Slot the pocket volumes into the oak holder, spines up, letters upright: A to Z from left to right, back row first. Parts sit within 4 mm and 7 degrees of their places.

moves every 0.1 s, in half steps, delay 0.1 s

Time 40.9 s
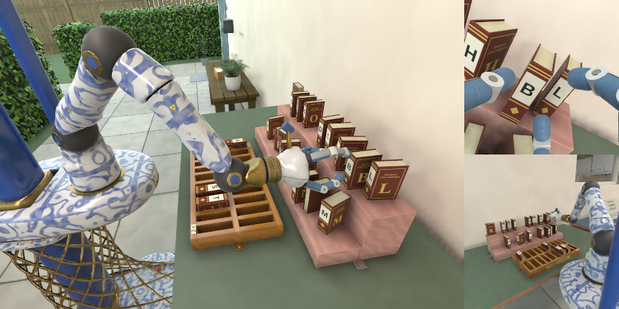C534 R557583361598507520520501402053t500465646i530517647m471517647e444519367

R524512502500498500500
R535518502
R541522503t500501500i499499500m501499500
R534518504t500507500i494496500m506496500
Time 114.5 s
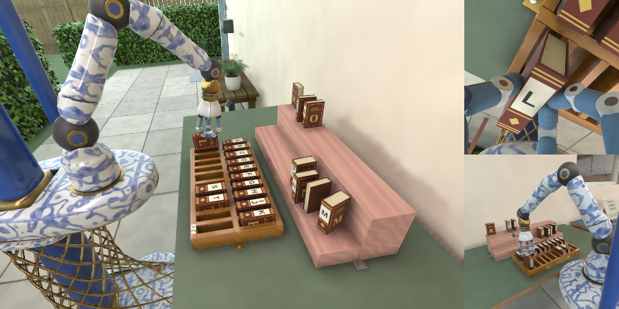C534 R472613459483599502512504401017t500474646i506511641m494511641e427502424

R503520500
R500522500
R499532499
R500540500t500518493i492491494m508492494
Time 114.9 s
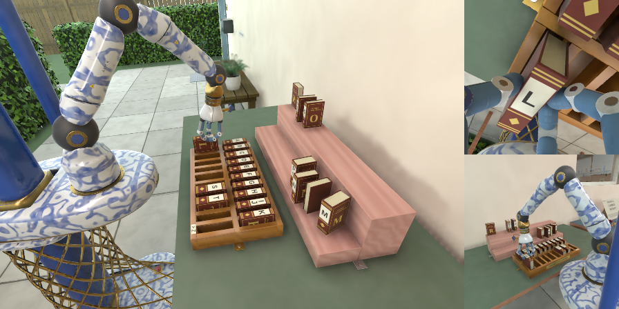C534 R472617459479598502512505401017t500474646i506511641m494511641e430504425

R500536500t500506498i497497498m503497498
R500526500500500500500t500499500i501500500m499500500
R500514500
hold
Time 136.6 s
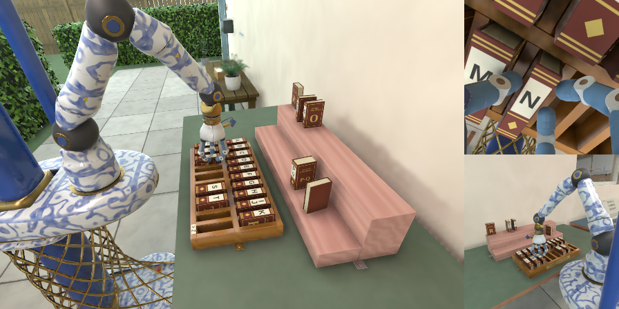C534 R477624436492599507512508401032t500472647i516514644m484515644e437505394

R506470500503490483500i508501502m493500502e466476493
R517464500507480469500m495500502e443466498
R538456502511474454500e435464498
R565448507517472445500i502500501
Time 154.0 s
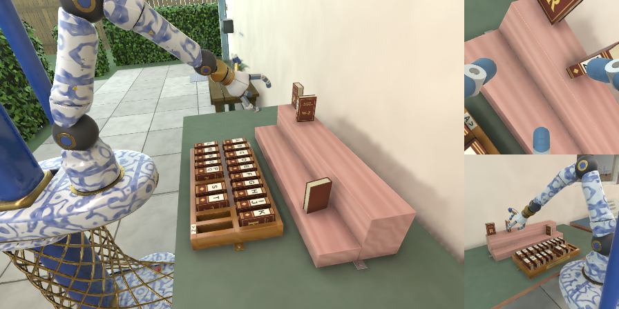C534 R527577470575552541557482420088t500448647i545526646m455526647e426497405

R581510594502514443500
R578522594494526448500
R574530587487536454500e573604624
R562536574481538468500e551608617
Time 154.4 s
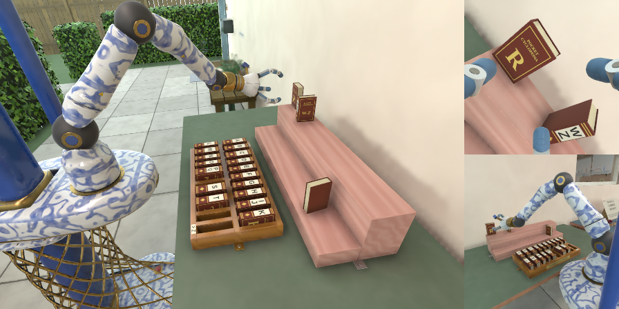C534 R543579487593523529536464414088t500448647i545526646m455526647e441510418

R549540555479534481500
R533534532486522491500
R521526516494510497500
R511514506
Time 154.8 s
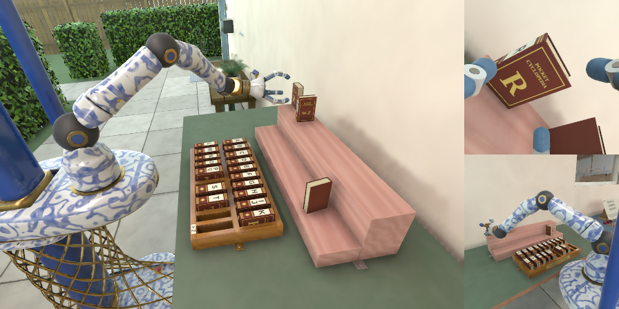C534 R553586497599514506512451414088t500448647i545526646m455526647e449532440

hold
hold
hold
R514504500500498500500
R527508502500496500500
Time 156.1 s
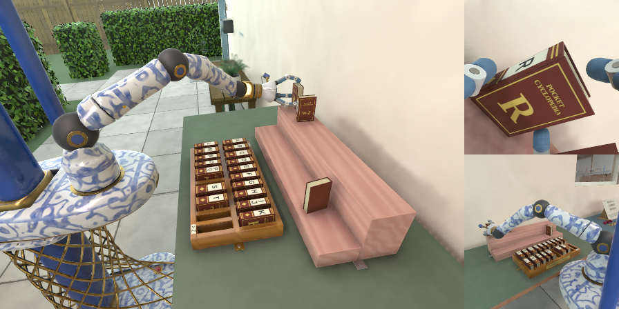C534 R564590498599514508514450414088t500448647i545526646m455526647e453541441

Rt500508500i493496500m507496500
Rt500503500i497498500m503498500
Rt500510499i487492498m513492498
Rt500504500i497498500m503498500
Rt500502500i498499500m503499500
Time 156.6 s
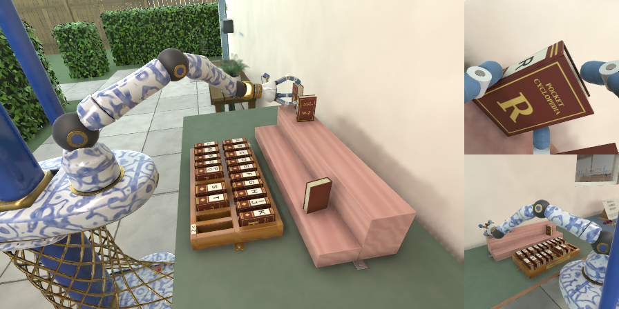C534 R564590498599514508514451414074t500454647i538522646m461522646e453541441

Rt500511498i488493498m514492497
Rt500520495i477486493m525485492
Rt500523494i474485491m527483490
R500500500t500520496i478487493m522484493
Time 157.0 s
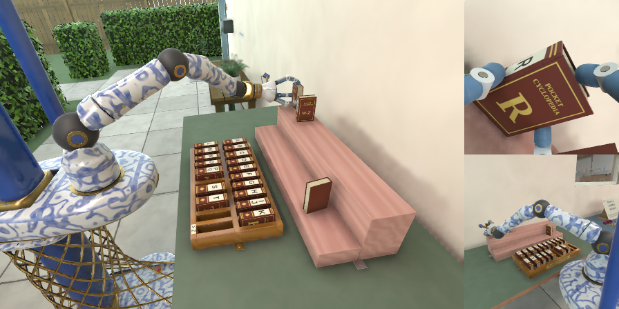C534 R564589498599514508514451414068t500457646i535520646m464523646e453541441

Rt500516497i482490495m519486495
Rt500514497i485491496m516487496
Rt500512498i487492497m514488497
Rt500511498i489493497m512488497
Rm511488497
R500500500t500510498i489494497
R497494500
R492486500499500499500
R482464498497498494500t500512498
R475442496496496490500t500514497i489493497m514488496
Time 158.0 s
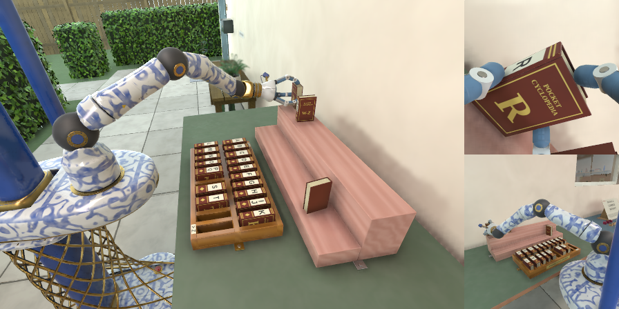C534 R563587498599513508514450415069t500455646i534520646m462521646e452537441

R465420492495494483500i488492497m515488496
R459404489494488476500
R451402483491474470500
R445418477491462467500i489493498
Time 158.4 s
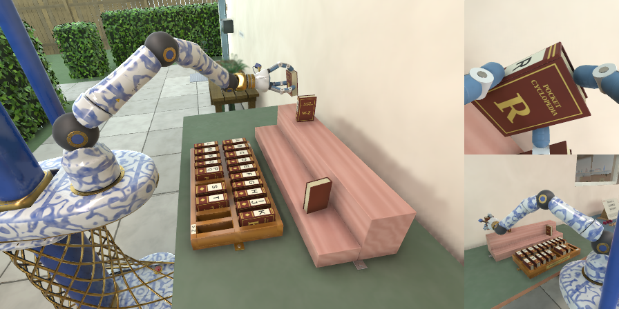C534 R556572497599502513512445417069t500455646i534520646m462521646e447527437

R446462474494448476500
R450508476493436487500
R457550478494434500500t500513498i490493497m514488496
R465580481494436511500
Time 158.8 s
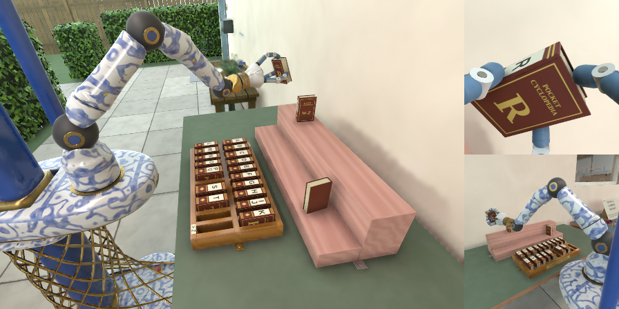C534 R543562493586486549531437429069t500455646i534520646m462521646e444515423

R474600484491440520500t500512498i491494497m513488496
R481612485489446524500i491495498
R486616488489454527500
R490618490488462528500t500513498i491494498
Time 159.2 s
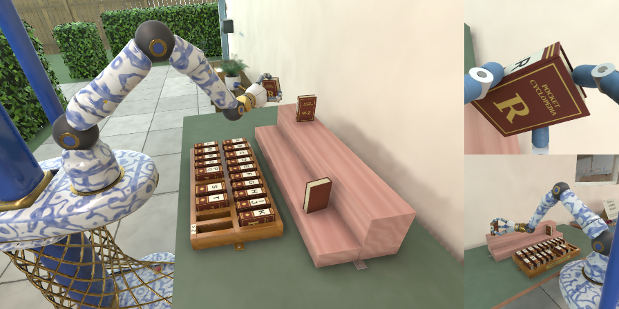C534 R535586491554502584569441457069t500455646i534519646m462520646e457525410

R495606491490474521500
R497588494491484514500
R499562499496492507500
R500538500
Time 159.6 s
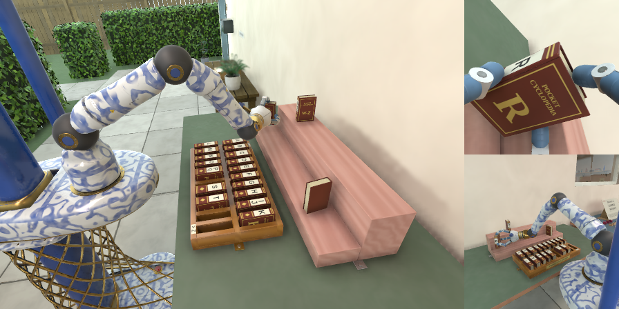C534 R534606490538514591582449473069t500455646i534519646m462520646e463535408

R500516500
R500504500499500501500
hold
Rt500514497i492494498m514488496
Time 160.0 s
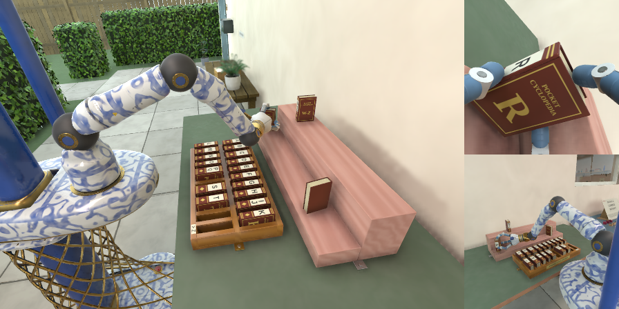C534 R534611490537515592583450475069t500455646i534519646m462520646e464539409

hold
R499502499
R499506499499500499500
R500508500t500513498
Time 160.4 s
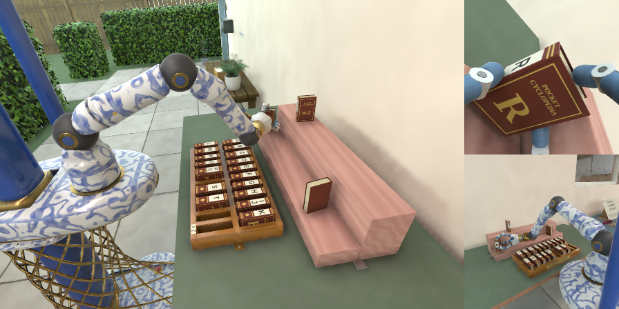C534 R534612490537515592583450475069t500455646i534519646m462521646e464539409

R500508500t500510499i494496499m511490498
R500504500t500503500i498499500m504497500
Rt500499500i501500500m499500500
Ri501501500m499501500
Rt500499500i502501500m499501500
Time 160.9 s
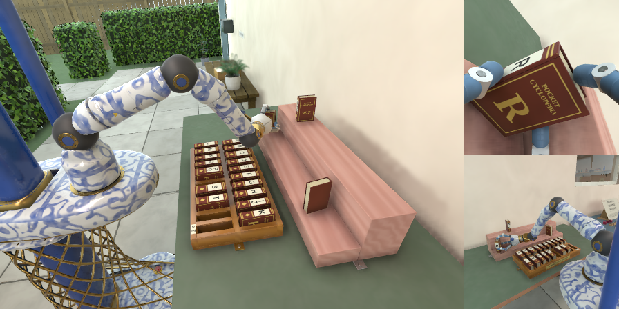C534 R534613490537515592583449475072t500453647i535520646m460521647e465540409

Rt500498500i502501500m498501500
Rt500495500i506504500m495502500
Ri507504500m496503500
R500500500t500498500i506504500m498502500
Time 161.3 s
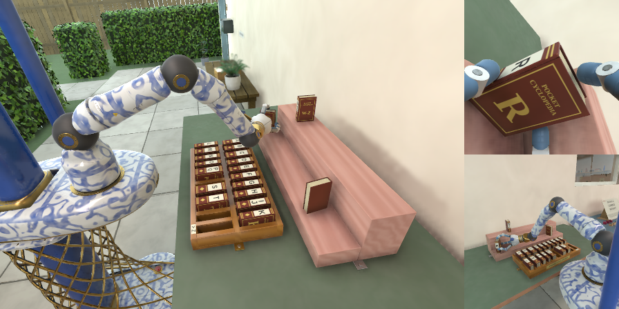C534 R534613490537515592583450475082t500449647i540523646m457524647e465540409

Rt500501500
Rt500501500
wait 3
R499498499
R496490493501502499500
R492480486503508500500t500503500i497499501m503499500
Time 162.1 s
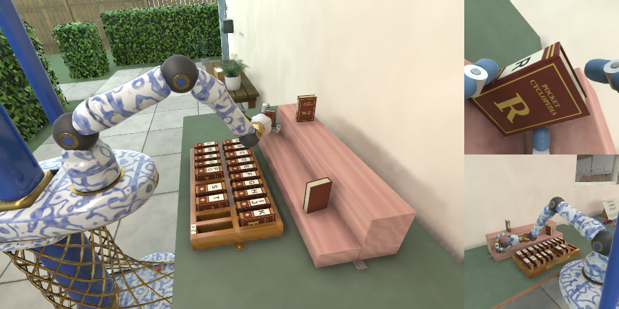C534 R534613490537515592583450475085t500449647i543525646m456525647e465540409

R486468480508522503500t500508500i493496501m507496500
R481462477515536505500t500512500i490494500m511494500e477454497
R475466485522552506500t500512500i490494500m511494500e477458516
R467476501524564508500t500501500i498499500m502499500
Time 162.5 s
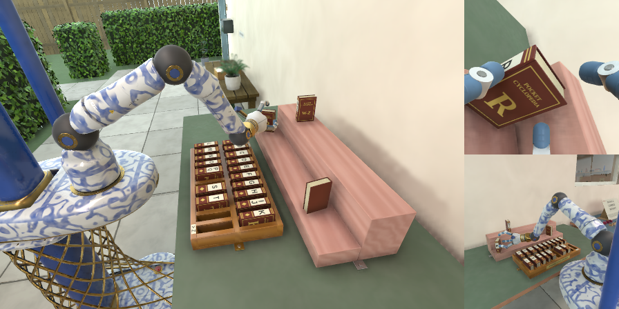C534 R531605485555508583576455454066t500459647i536521647m464520647e460530409

R464488515525570509500t500507499i490494498m509495498
R463494524527572508500t500503500i498499500m502499500
R461502534527572508500t500505500i497498500m504498500
R459508541527572508500t500506498i492496498m508496498
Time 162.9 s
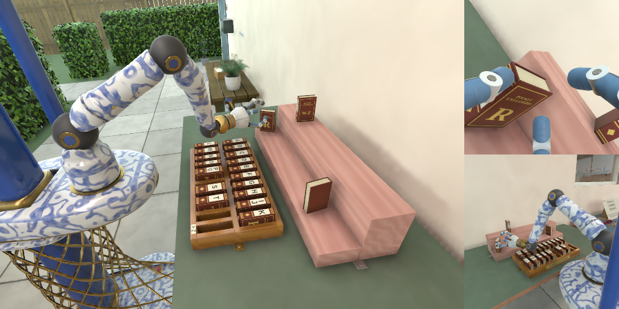C534 R524602487589500546544473414053t500465646i529517646m470517646e458532423

R462512547527572508500t500514496i482490494m518490494
R466516549527570508500t500499501i501500501m499500501
R475518540524562508500t500495502
R486516529520552506500
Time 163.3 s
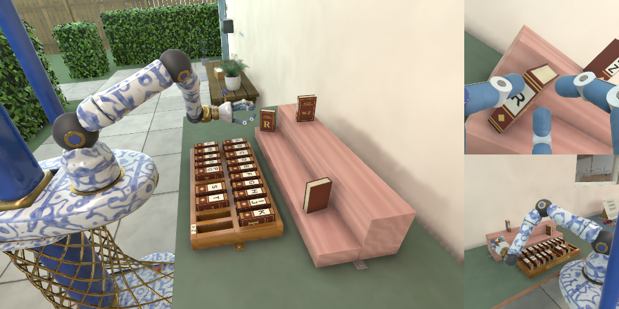C534 R518605494600502501501490400031t500474644i519511644m481511644e456543439

R500514514514534503500
R507512504507518502500
Rm499501500
hold
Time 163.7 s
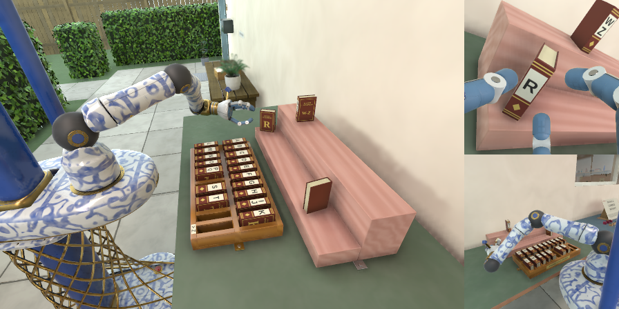C534 R517608497596507474474500403049t500467646i528516647m472516647e453554449

R501498499501500499500
hold
R501500499
R511506495500502500500
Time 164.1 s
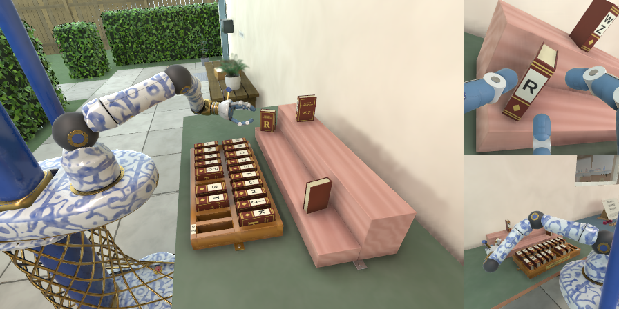C534 R517608497596507473473501404049t500467646i528516647m471517647e453555449

R524512491500506500500
R537518487
R540522481t500502500i497499500m503498500
R532516484t500508500i492496500m508495500
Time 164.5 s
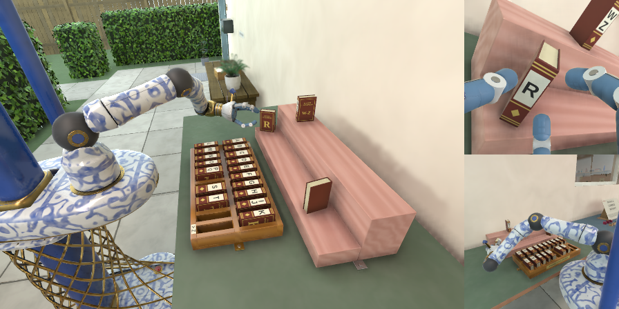C534 R522611495595507470470501405050t500467646i528516647m471517647e454558449

R519510491t500512500i489494500m511494500
R509506497t500503499i496497498m504498498
Rt500509496i488492494m512493494
Rt500517492i480487488m520487488
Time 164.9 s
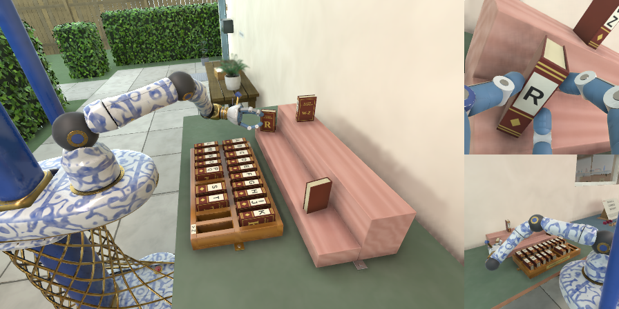C534 R527614493595507471471501404034t500473647i520513646m480513646e455560448

Rt500522490i477485486m523485486
Rt500523489i484487490m515486490
Rt500526487i491486493m507486494
R499498499i494485494m504485495
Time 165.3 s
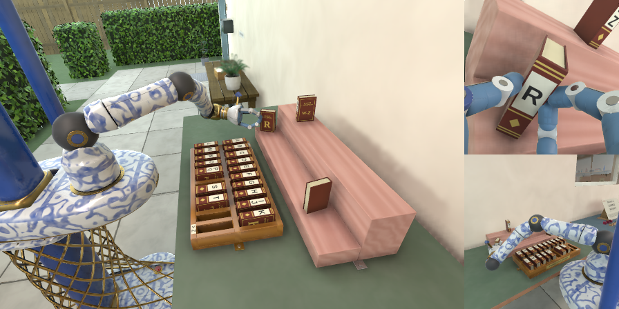C534 R527614493595507471471501404018t500474646i507511641m493511641e455560448

R496490498503496497500t500524489i495484494m504484495
R493480496509490495500
R488472487520480489500i496483494m503483495
R479468475529468487500i497482493m502482494
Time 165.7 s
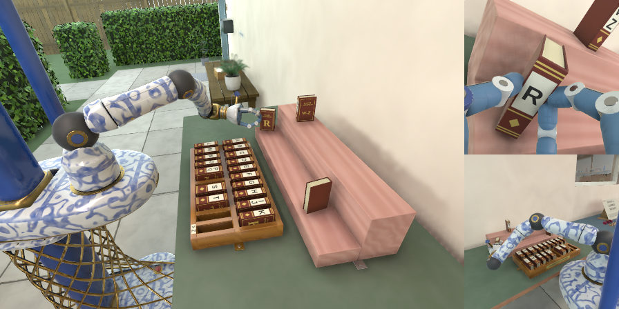C534 R526612493597506475474505403018t500474646i507510642m493511641e456557446

R469462450530456494500e522418407
R458460424525450504500t500525488i498482494m501482495e516398375
R452462405515454519500i499482494m500482495
R448464398502462534500
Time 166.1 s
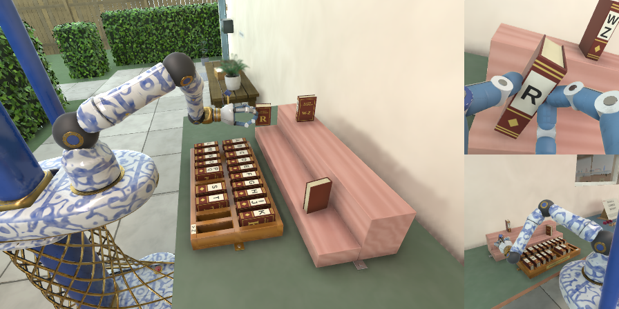C534 R518603481599506511509527404018t500473646i507510642m493510642e459532419

R446468394490472542500t500526487i501482495m499482496
R448472392485480548500
R451476395480486552500i502481495m497481496
R449480397479490553500
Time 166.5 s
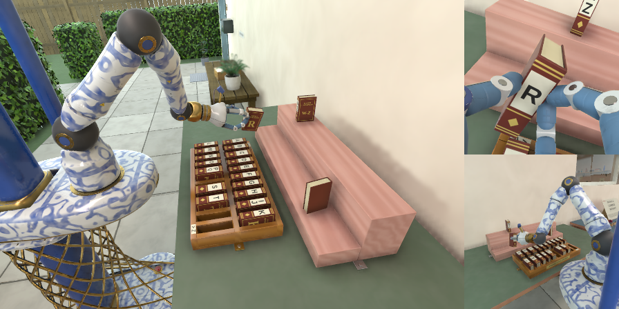C534 R508598461590533528520526405018t500473646i507509642m493509642e444510398

R449484400479492553500
R452486400480492555500
R455490400481492556500
R455492403483492558500
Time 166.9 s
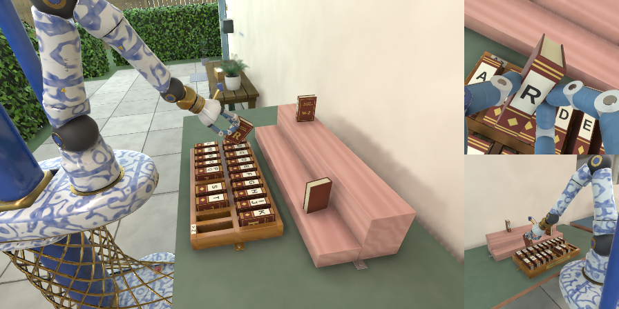C534 R495596436563573525518517403018t500473646i507509642m493509642e404490396

R455496403484494559500t500528486i502482496
R457504400484496559500
R463518406483496560500
R468530417481498559500
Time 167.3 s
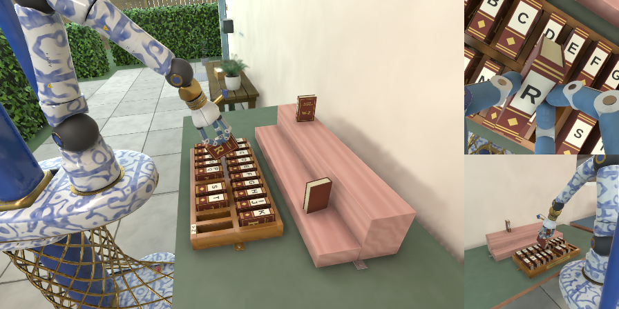C534 R486597417531593518516514402018t500473646i507509642m492509642e402489397

R479546440483502549500
R487556463485502536500
R495548483491502520500
R499532496
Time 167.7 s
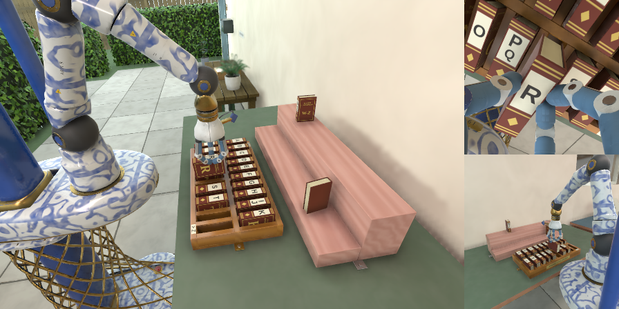C534 R479608403493600506512507401018t500473646i507509642m492509642e421496389

R500514500
hold
R500500500
hold
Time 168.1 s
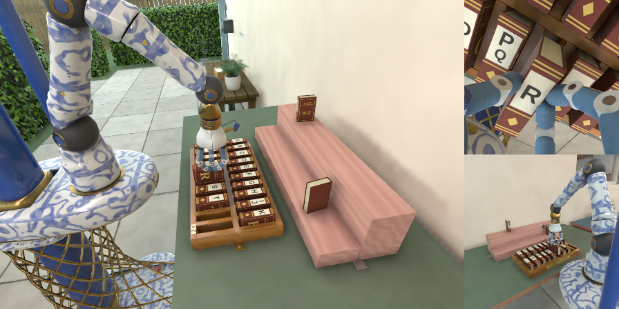C534 R479611403492600505511506401018t500473646i507509642m492509642e423496388

R500500500
R500512497497498500500
R499524496
R500532497497498500500
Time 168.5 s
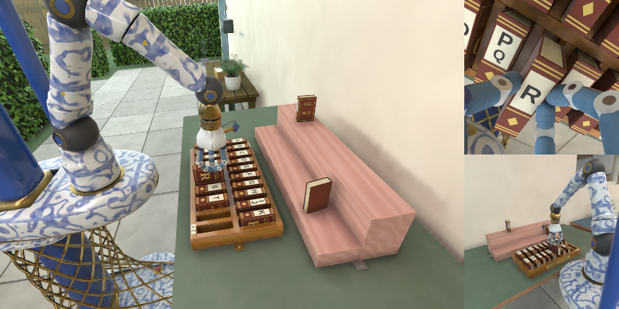C534 R479613402492600504512505401018t500473646i507509642m492509642e424497388

R501534499t500521490i501489497m500489497
R500538500t500508497i500496499m500496499
R500538500t500499500i501500500m499500500
R499524499t500499500i501500500
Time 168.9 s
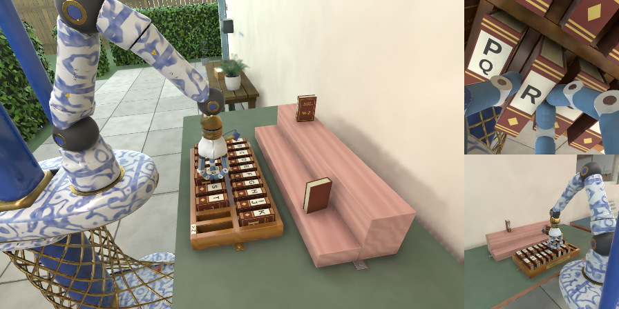C534 R479622402492600503513504401019t500472646i507509642m492509642e430500387

Ri502500500m498500500
R500500500m499500500
hold
hold
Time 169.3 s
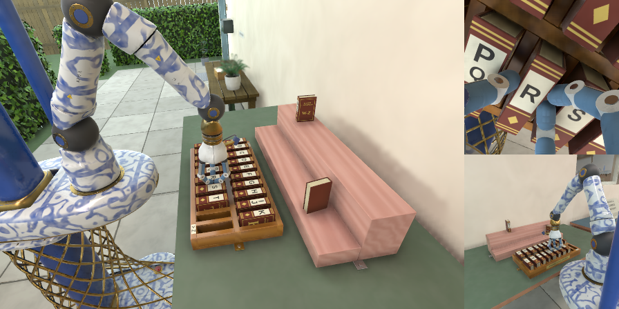C534 R479624402493600503513504401022t500470647i508510642m491510642e431501387

hold
hold
Rt500499499i503501500m497501500
Rt500497499i505502501m495502500
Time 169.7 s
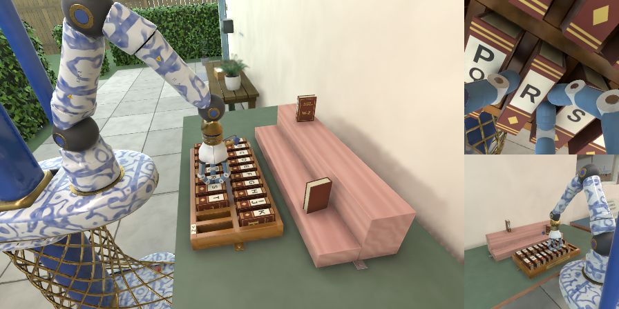C534 R479624402493600503513504401022t500470647i509510642m491510642e431501387

hold
Ri504502501m498501500
Ri503503501
R500498500t500500501
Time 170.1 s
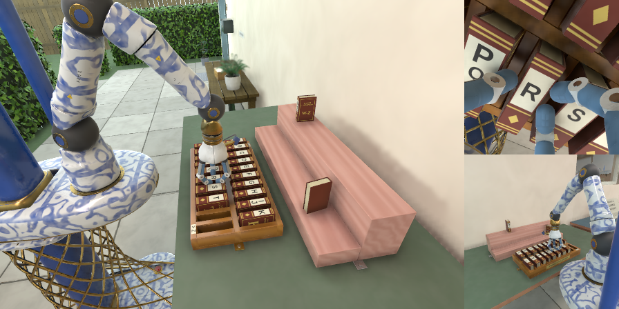C534 R479624402493600503513504401028t500467646i512510643m487512642e431501387

R500496500t500499501i508505502m495502502
R500488500i514507503m491503503
R501476499t500499500i516507504m490503503
R510456493501500499500i514505503m492502502
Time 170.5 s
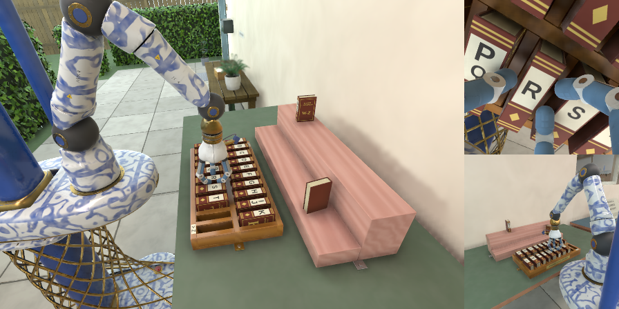C534 R479622402493600503513504401040t500467647i522515645m481514645e429500388

R524438485502498496500t500502500i509503502
R553436472502498490500t500503500i499498500m497500501
R582442458502496484500t500503500i495497500m498500501
R598452449503494480500
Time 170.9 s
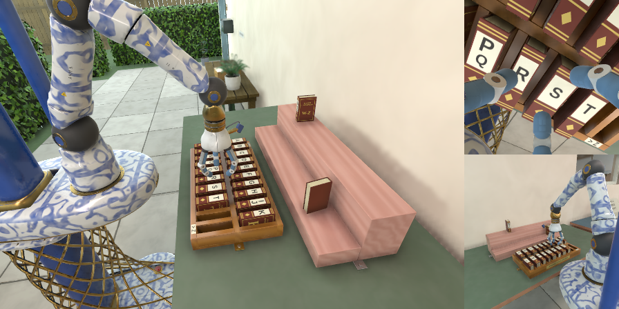C534 R488609397498600504514504401048t500469647i530517647m475515646e425498387

R602460445502492479500
R605468445501492477500
R608474445502494476500e532530461
R609478444503494477500
